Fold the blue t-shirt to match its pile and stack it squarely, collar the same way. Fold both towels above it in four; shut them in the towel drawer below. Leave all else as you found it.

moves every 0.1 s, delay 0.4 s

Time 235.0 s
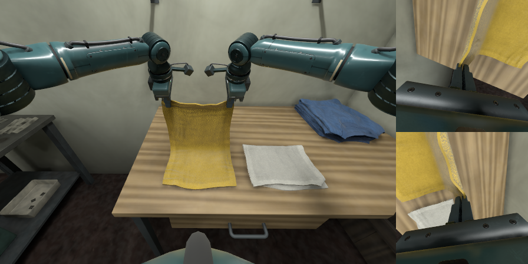C538 R530567379501592538501462592003e581518304 L472565380500593537499537407003e420518305 E500538

R501502499 L500502499
R503510495503499501500 L501510495504500500500
R506519490506499501500e521503493 L502519490508500500500
R505522484507500501500e523502491 L502521484508500500500
R502520480507500500500 L500520480507500500500
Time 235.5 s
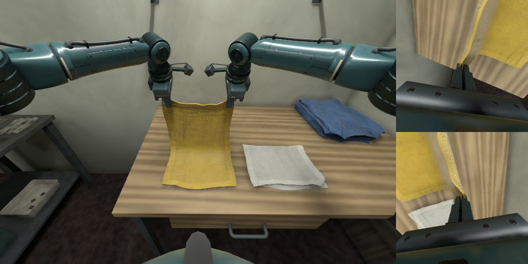C538 R530567379501592538501462592003e581518304 L472566380500593537499537407003e420518305 E500538

R501520478506500500500 L499519479507500500500
R501520478506500500500 L499519478506500500500
R501520479506500500500 L500519479506500500500e489501495
R501519479506500500500 L499520479506500500500
R501520479505500500500 L500519480506500500500
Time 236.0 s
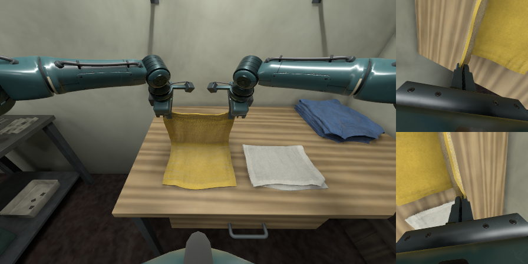C538 R531576372500588548500452588003e590520301 L472575372500588548499548412003e412519303 E500538

R500521480505500500500 L500520480506499500500
R500521481505501500500 L500520481506499500500
R501520481506501500500 L499521481505500500500
R501520481506500499500e502509500 L499521481505500500500
R500521481506500499500e502510501 L500520481506500500500
